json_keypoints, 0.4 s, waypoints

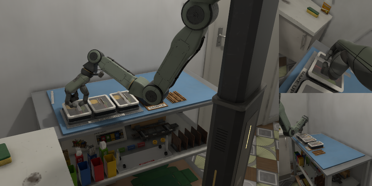R 583 218 907, -8 4 -100, 44 90 0, 0, tips 22 42 129, 24 68 131, 8 54 77, -13 51 69. Base. Camera -414 986 1599, 55 -70 -45, -78 -62 1
{"arm": {"points": [592.8, 213.6, 1027.0, 578.6, 209.2, 907.5, 587.5, 227.1, 907.5], "thumb": [22.3, 42.0, 128.6], "index": [24.5, 67.7, 130.8], "middle": [8.4, 53.7, 76.9], "ring": [-13.5, 50.8, 68.5]}, "base": [0.0, 0.0, 0.000]}

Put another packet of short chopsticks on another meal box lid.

{"arm": {"points": [593.8, 213.7, 1021.4, 579.3, 209.0, 901.9, 588.5, 227.4, 901.8], "thumb": [23.1, 45.0, 127.0], "index": [25.0, 63.7, 128.6], "middle": [8.4, 52.9, 77.4], "ring": [-13.4, 49.9, 68.9]}}
